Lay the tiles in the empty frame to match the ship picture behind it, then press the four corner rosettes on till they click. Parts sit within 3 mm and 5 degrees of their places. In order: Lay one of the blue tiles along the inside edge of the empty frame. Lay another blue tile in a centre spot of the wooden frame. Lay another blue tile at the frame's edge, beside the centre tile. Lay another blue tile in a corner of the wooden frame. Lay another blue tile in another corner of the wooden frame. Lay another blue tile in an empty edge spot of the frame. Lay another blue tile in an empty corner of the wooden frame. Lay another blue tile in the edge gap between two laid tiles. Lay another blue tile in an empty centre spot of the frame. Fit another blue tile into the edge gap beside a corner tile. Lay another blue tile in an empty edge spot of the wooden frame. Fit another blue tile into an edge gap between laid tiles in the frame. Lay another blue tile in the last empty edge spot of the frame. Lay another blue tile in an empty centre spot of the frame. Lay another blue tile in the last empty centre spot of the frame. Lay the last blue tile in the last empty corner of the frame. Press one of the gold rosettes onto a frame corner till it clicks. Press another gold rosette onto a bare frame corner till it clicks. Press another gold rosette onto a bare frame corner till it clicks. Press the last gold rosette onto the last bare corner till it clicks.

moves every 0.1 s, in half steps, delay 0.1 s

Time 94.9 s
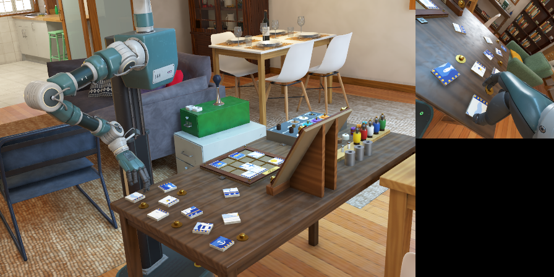C520 R419689662500600500573500432071t515504625i524589625m507590625r490540566l478539560e360588630

hold
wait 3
R503500501
hold
R503500501
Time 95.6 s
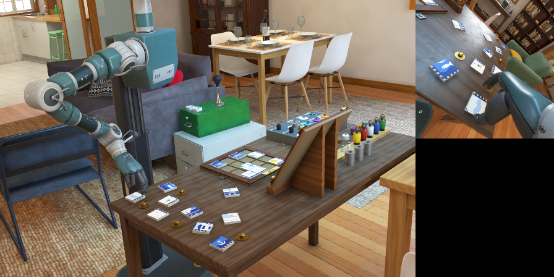C520 R418690662499600500573500432071t515504625i524589625m507590625r490540566l478539560e360588630

hold
hold
R492508503500496500500
R485516503500492500500
R484528501
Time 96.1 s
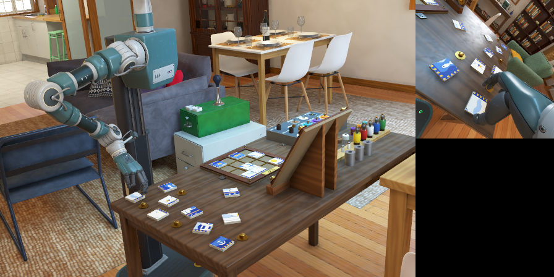C520 R417691662499600500574501433071t515504625i524589625m507590625r490540566l478539560e360588631

R493534500
R500532500
R504522502
R503512501
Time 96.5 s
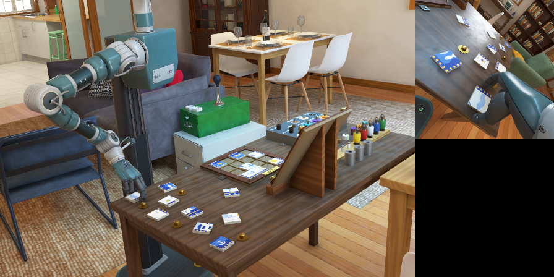C520 R415698662499600500576500435071t515504625i524589625m507590625r490540566l478539560e359591633

hold
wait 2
Rt500505500i500495500m500494500
Rt500510500i500489500m500489500
Rt500511500
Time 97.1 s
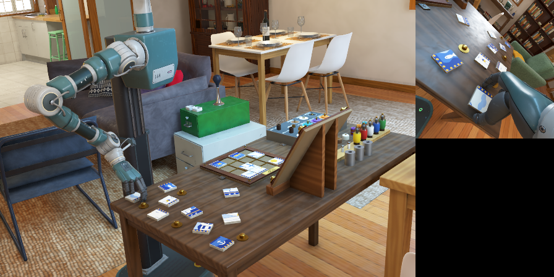C520 R416698662500600500576500435067t515505625i524587625m507587625r490540566l478539560e358592633

Rt500505500i500499500m500498500
R501502502t501511499i500497499m499497499r500500497l501501498
Rt501516498i499494499m499494499
Rl501501497
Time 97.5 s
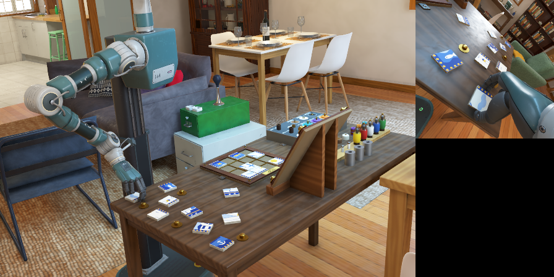C520 R416698662499600500576501435054t515511624i524581625m507581625r490540565l478539559e358592633

Rt501515498i499492500m500493499r500500497
Rm500493499l500500498
Rr500500497l500500498
Rr500500497l500500498
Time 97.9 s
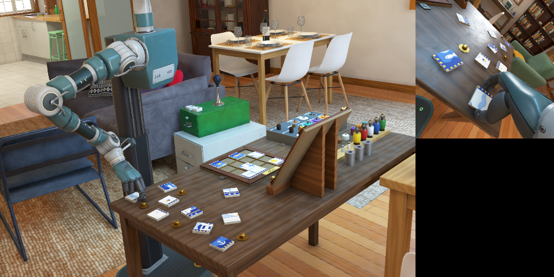C520 R416698662499600500576501435050t515514624i523579625m506579625r491540562l479540556e358592633

hold
Ri500493499r499501497l500501498
hold
hold
R501480502r500501499l500501498
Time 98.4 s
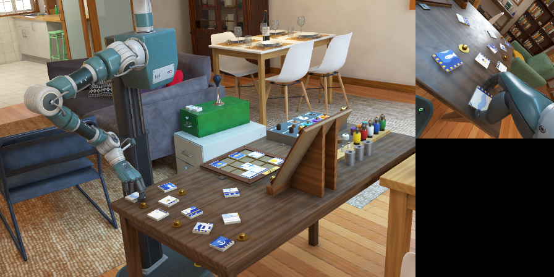C520 R416698662500600500576500435050t515513624i523579625m506579625r490541558l478541553e358592633

R508458504500498500500
R534442518500490500500
R564442534498480501500t500515498r500501499
R592458551498470501500
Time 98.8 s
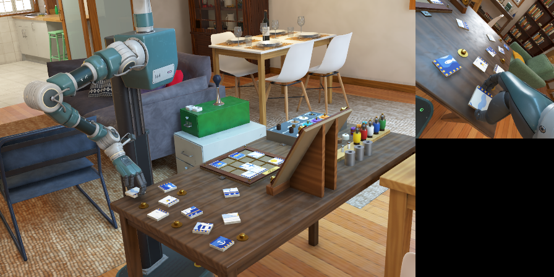C520 R420690664500600500578501438050t515514624i524579625m506579625r490542557l478542551e360588631

R610480559500466500500
R620496564500462500500
R620500564500460500500e523616538
R620500564500460500500e546616532
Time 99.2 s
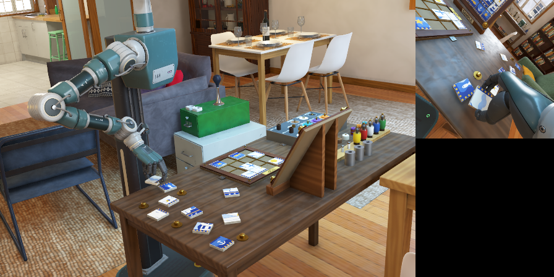C520 R438687673499600500589501455050t514514624i524579625m506579625r490542556l478542551e359602636

R620500564500462500500e567612527
R621500565500462500500e584606525
R620500564500460500500e600594519
R620500564500460500500e612582516
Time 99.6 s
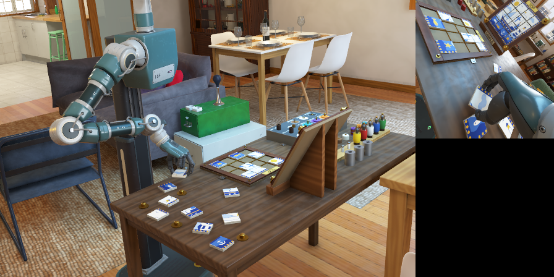C520 R462687686499600500598501481050t514514624i524579625m506579625r490542556l478542551e372626643

R620500564502462499500e621568515
R620500564502462499500
R618500565502462499500
R618500565500462500500
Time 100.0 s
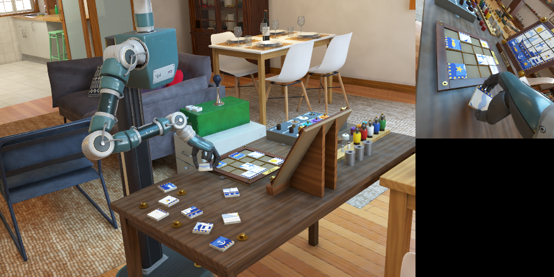C520 R486687699499600500600501508050t514514624i524579625m506579625r490542556l478542551e396641647

R618500565500462500500
R618500565500460500500
R618500565502462499500t502515498r500501500
R618500565502462499500
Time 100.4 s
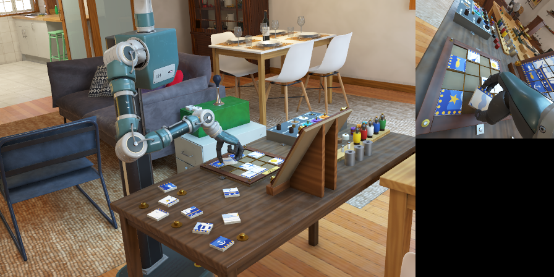C520 R510687712498600499594502535050t514514624i524579625m506579625r490542556l478542551e424645652

R617500563502462499500
R612500562502464499500
R601504557502468499500
R583514548501474497500
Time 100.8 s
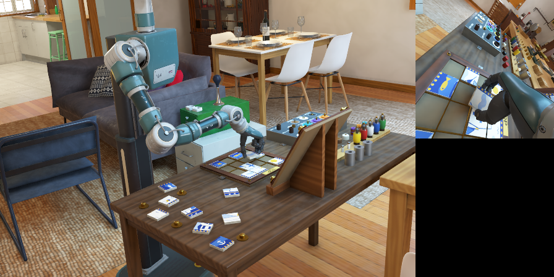C520 R534687724498600500581502558050t515514624i524579625m506579625r490543556l478542551e450640659

R562524535501480497500
R534530518500488500500
R512530507
R498520501
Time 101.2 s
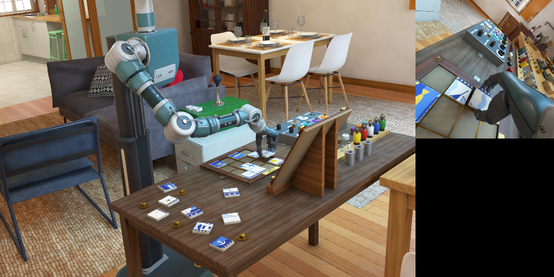C520 R548691732499600500571501570050t515514624i524579625m506579625r490543556l478542551e464636668

hold
hold
hold
hold
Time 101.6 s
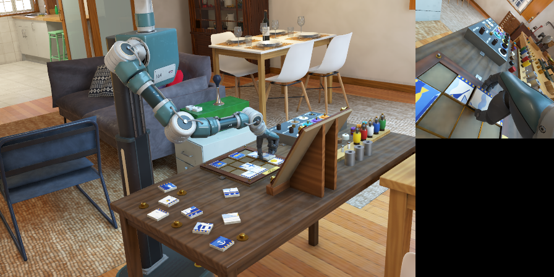C520 R548693732499600500571501570050t515514624i524579625m506579625r490543556l478542551e464636669

R498500501
hold
R496500501
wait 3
R498500501t501511499i499494500m500495499
R498502501500502500500t500504500i500498500m500498500
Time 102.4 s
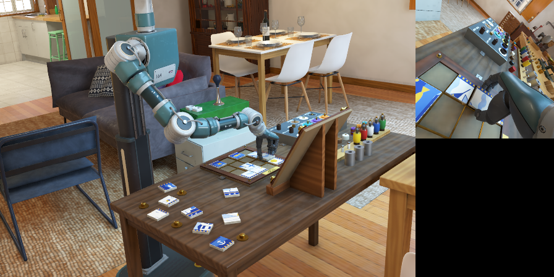C520 R547694731499600500571501570050t515514624i524579625m506579625r490543556l478542551e463636669

Rt500499500i500501500m500501500
Rt500499500i500501500m500501500
R501498502t500498500i500502500m500502500
R500492500t500498500i500503500m500503500
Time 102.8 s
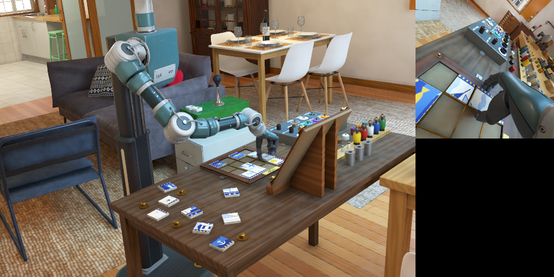C520 R547694731499600500572501569054t515512624i524580625m506580625r490543556l478542551e463637669

R496474491499502498500t500495500i500506500m500507500r500499501l500499501
R489460476499504498500t500493500i500508500m500508500r500500503l500500503
R476464436500510500500i500506500r500498506l500499504e471494440
R465478401500514500500r500499504l501497504e449496421
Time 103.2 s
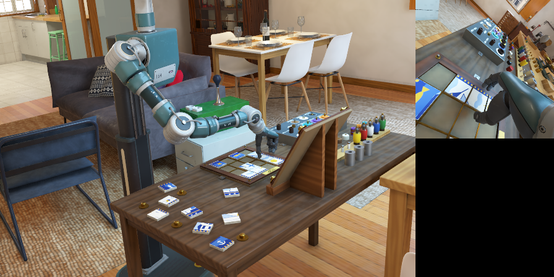C520 R546689728500600499573501568066t515506624i524588626m506587625r490543558l478542553e461636663

R455492376500518500500r500497504l501498505e429496413
R453496373500518500500r500498503
R452500371500520500500r500499503
R453500373500520500500l500500502
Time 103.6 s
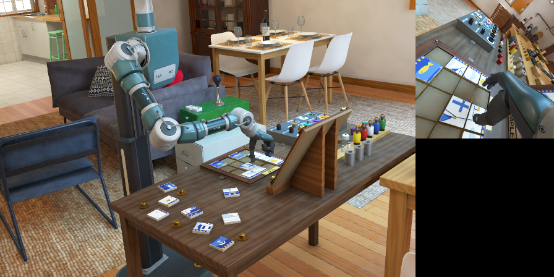C520 R539687707500600500580500560070t515504624i524589626m506589625r490540563l479539558e450635650

R454500374500518500500r500500502
R454500374499518503500r500500502
R456500373498518501500
R454498372500520500500
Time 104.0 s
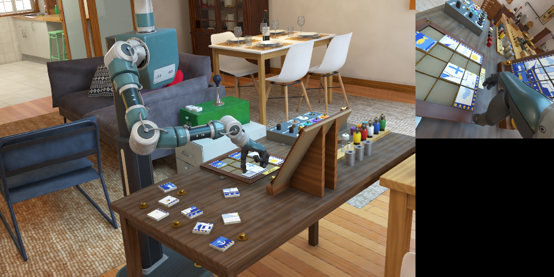C520 R528687678499600500588501547070t515504624i524589626m506589625r490540566l479539560e430631635

R453500373500520500500
R453500373500518500500
R454498374498518501500
R454498374498520501500
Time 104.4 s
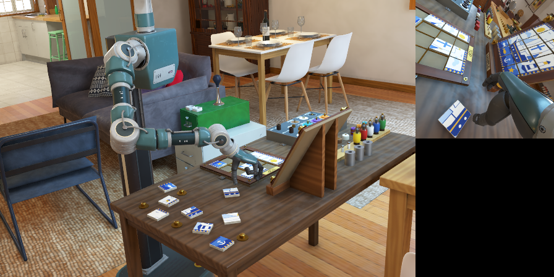C520 R520687655500600500593500537070t515504624i524589626m506589625r490540566l479539560e419626629

R454498374498520501500
R454500374500518500500e458464477
R457502382500516500500
R461508396500516500500
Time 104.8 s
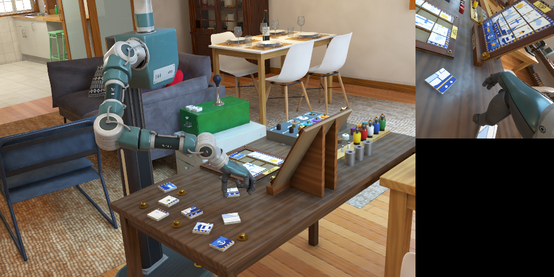C520 R511687629499600500597501524070t515504624i524589626m506589625r490540566l479539560e409619624

R472518427500512500500
R481526455498508501500
R492518481
hold
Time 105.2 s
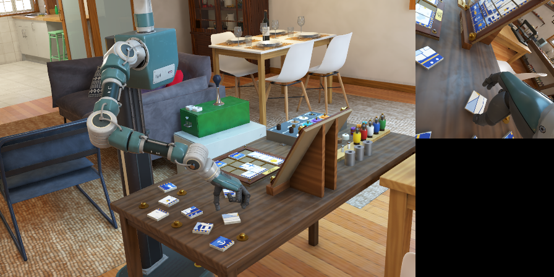C520 R505691612499600501599501515070t515504624i524589626m506589625r490540566l479539560e406618623

hold
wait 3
R501498504
hold
hold
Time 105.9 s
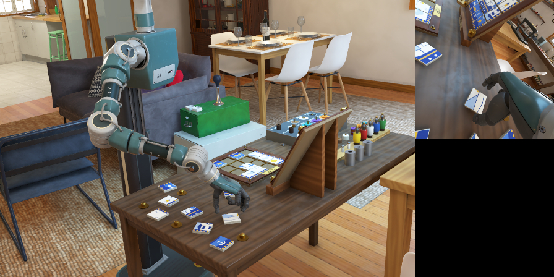C520 R505691612499600500599501515070t515504624i524589626m506589625r490540566l479539560e406617623

hold
R499520503t500503500i500498500m500497500
R501542504t500509500i500492500m500492500
R501546504t500503500i500498500m500496500
R501528504t500506500i500498500m500498500r500501499l500500499
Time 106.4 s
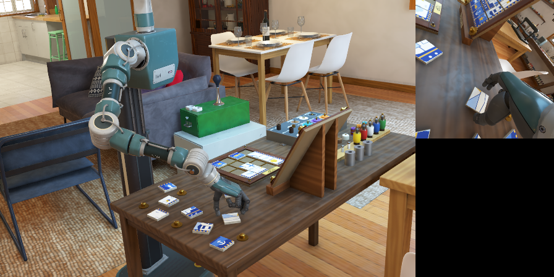C520 R505695612499600500599501515065t515507624i524587626m506586625r490540566l479539560e407619624

Rt500501500i500498500m500498500r500501500l501500500
R498502504t500504500i500496500m500495500
R499502503500500500500t500504500i500495500
Rt500504500i500495500m500496500
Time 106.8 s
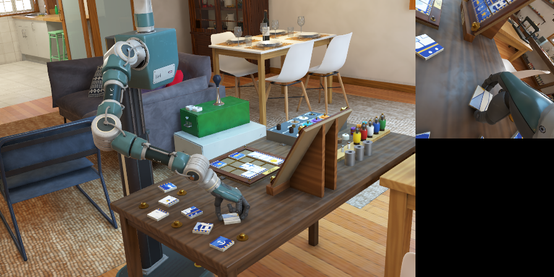C520 R505699612499600500599501515057t515511624i524584626m506582625r490540566l479539560e408621625

Rt500499500i500495500m500499500
Rt500504500i500499500m500498500r500500499
Rt501510499i499498499m500495499r500500497l500500498
Rt501516498i499495499m500493498
Rr500500497l500500497
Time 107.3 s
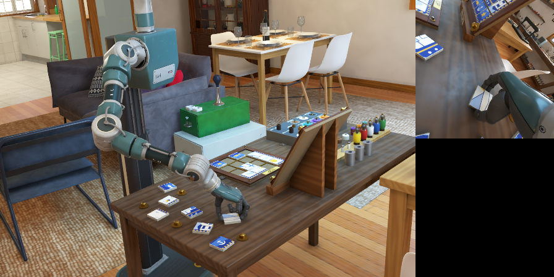C520 R506699612500600500599500515052t515514624i524581625m506580625r491541565l479539559e408621625

R498490504t501515498i500493500m500491499r499500497
R499468506t500515498l501500497
R507446524500506500500r500500497
R516434556500514500500
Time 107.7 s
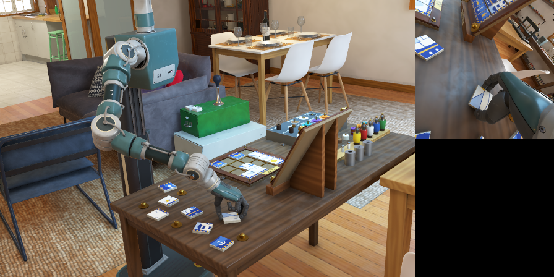C520 R505697612499600500599501515050t515514624i524580625m506580625r490540562l479539556e407620625

R526446596500522500500r500501497l500500498
R534470622500528500500
R538492636500532500500
R541498636500534500500r500501498l500501498
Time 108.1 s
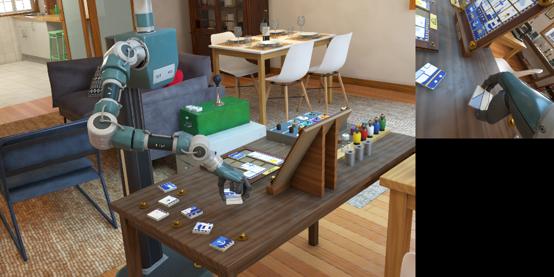C520 R510687628499600500600501502050t515514624i524580625m506580626r490541559l479539554e406620625

R541498636499534498500
R538500636499534498500
R540500637500534500500r499501499l500501499
R538500636500534500500e569566588
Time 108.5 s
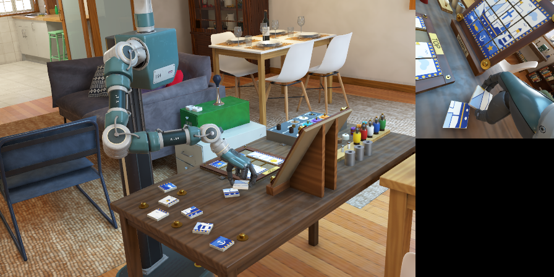C520 R518687655499600500598501479050t515514624i524580626m506580626r490542557l479540552e414635637

R540500637500534500500e575558597
R538500636498534501500e576550606
R540500637498534501500e578542616
R538502638500534500500e576530620
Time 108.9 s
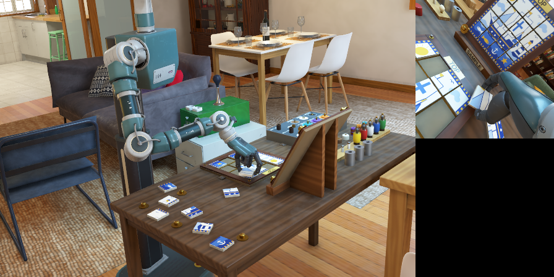C520 R527687685499600500589501454050t515514624i524580626m506580626r490542556l478541551e432649662

R537502634500532500500e573518619
R536502628500530500500e576500606
R533506613500526500500e577484576
R525516591499522498500e573474547
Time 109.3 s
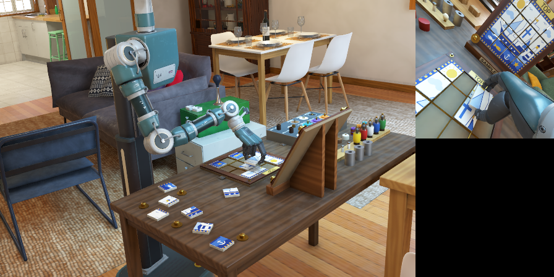C520 R533687708499600501578501437050t515514624i524580626m506580626r490542556l478541551e444651680

R516526559500514500500e556474522
R507530529500506500500e536480500
R502524506500502500500e519488489
hold
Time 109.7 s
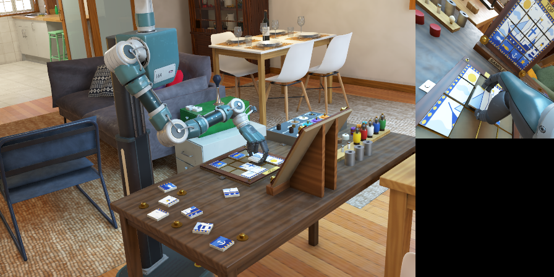C520 R537691722499600500570500429050t515514624i524580626m506580626r490542556l478541551e455647686

R498502501
hold
hold
R498500501
hold
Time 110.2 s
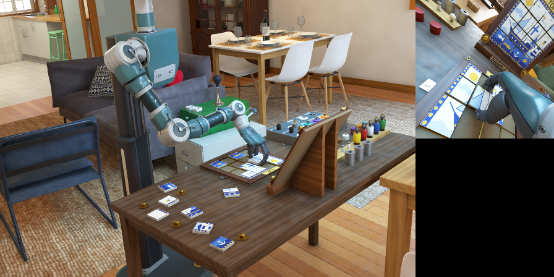C520 R537693722499600500570500429050t515514624i524580626m506580626r490542556l478541551e456646685

R497502499
hold
R497500499
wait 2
R497506502t501508500i500497500m500495499e504498495
R497510502t501500500i500499500m500499500e507494488
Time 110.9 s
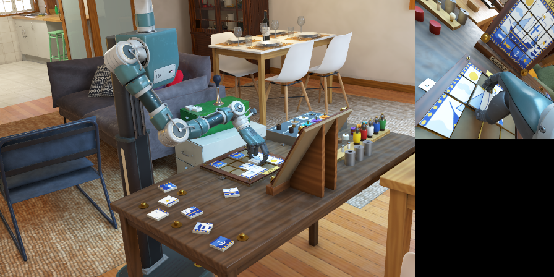C520 R537693721499600500570500429050t515514624i524580626m506580626r490542556l478541551e456646685

R497510499t500499500i500501500m500501500e508492487
Rt500499500i500502500m500502500e509492489
R498498501t499499500i500503500m500503500
R498490501t500498500i500503500m500503500e512490485
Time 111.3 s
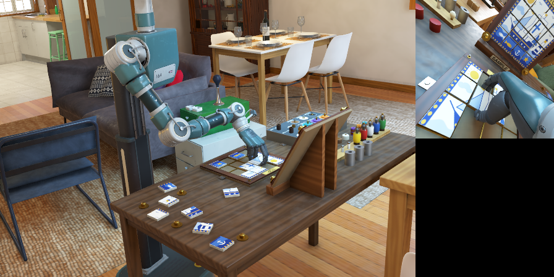C520 R537695721499600500570500429054t515512624i524581626m507581626r490542556l478541551e457645683

R497472495t500492500i500508500m500508500r500499502l500500502e515484473
R494456480r500498506l500499503e505488468
R483458442500498500500l501498506
R471472404i500501500r500499503
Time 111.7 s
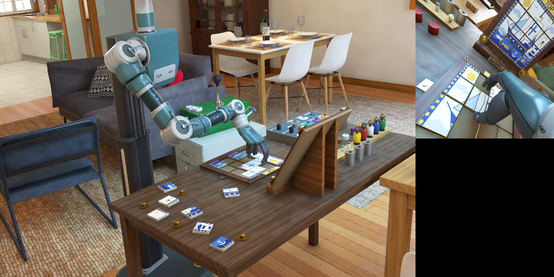C520 R536690720500600500570500429067t515506625i524588626m507588626r490541558l478541553e459643679

R465488376500498500500r500500502l500500503
R463494370r500500502l500500502e439490399
R463498370500498500500e435482399
R463498373r500500502e432476406
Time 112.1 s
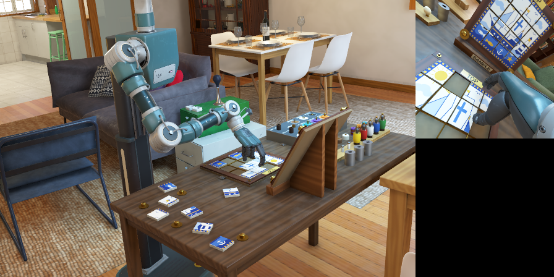C520 R529687694499600500571501430071t515504624i524589626m507590626r490540563l478540558e445641656

R463500373500498500500r500500502l501500501e429472416
R463500373e427466421
R464498372498498501500e429462427
R464498372r500500501e431458433
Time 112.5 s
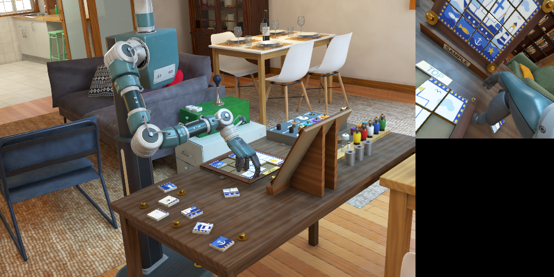C520 R523687672499600501572501431071t515504624i524589626m507590626r490540565l479539559e434637643

R464498372500498500500e430456439
R463498373500498500500e433452447
R463498373e435452454
R463498373499498498500e442452460
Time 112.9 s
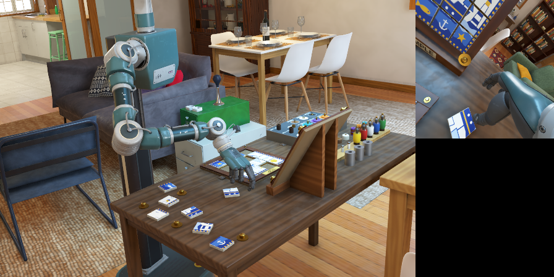C520 R516687645499600501573501432071t515504624i524589626m507590626r490540566l479539559e421628631

R463498373499498498500e447452464
R463498373
R464498372500498500500
R463498373
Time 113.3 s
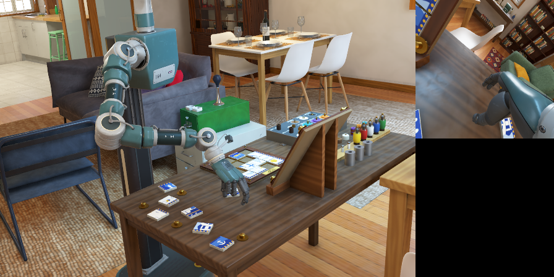C520 R508687616499600501574501433071t515504624i524589626m507590626r490540566l479539559e408617623

R463498373498498501500
R462498376
R468502384e494470487
R470508398499498498500
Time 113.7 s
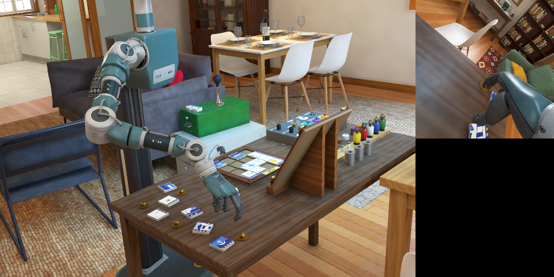C520 R501687594499600500575501434071t515504624i524589626m507590626r490540566l479539559e405612620

R479518425
R484524455
R493518483
hold
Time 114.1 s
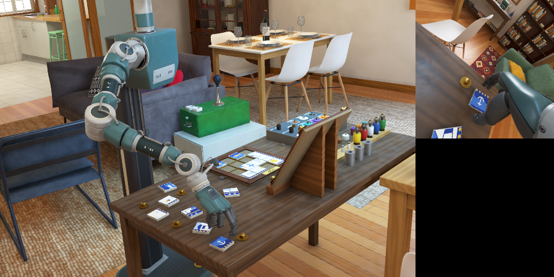C520 R497691576500600500576501434071t515504624i524589626m507590626r490540566l479539559e406610619

hold
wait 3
R501498504
hold
hold
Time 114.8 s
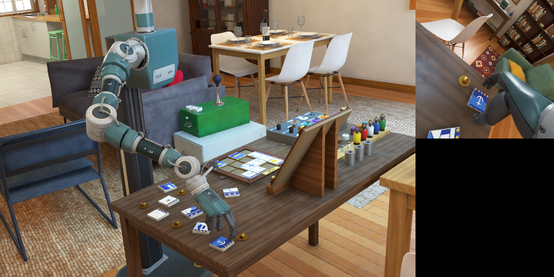C520 R496691576500600500575500434071t515504624i524589626m507590626r490540566l479539559e406610619

hold
R501520497500498500500t500503500i500498500m500497500
R499542491t500508500i500493500m500492500
R500544493500498500500t500511500i500489500m500489500
R499528498t500503500i500499500m500499500
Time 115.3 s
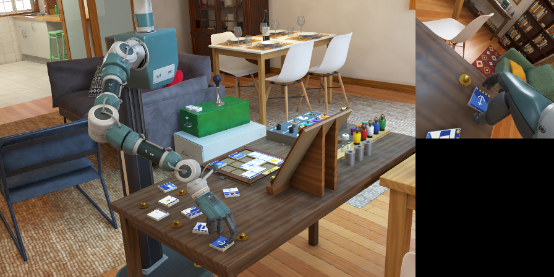C520 R497695575499600500576501435065t515507624i524587626m507587626r490540566l479539559e408612620

R499510503t500507500i499498500m500498499r500500498l500500499
Rt500506500m500499499r500500497l500500497
Rt500509499i499495499m500495499
Rt501510499i500495499m500494499r500500497
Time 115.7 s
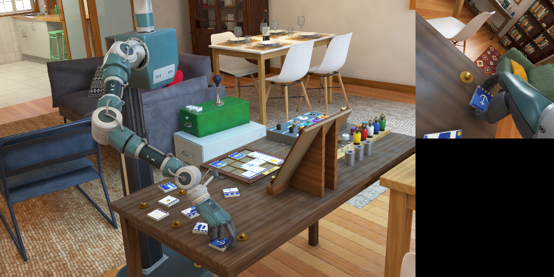C520 R497699574500600500576500435054t515513625i523582626m507582625r490540564l479539558e410614621

Rt501511498i500494499m500493499r500500497l501501498
Rt501514498l501501498
Rt501515498i500494500m499493499r500500497l501501498
Rt501516498i500493500l500500498
Rr500501497l500500498
R499488503m500493499l500500498
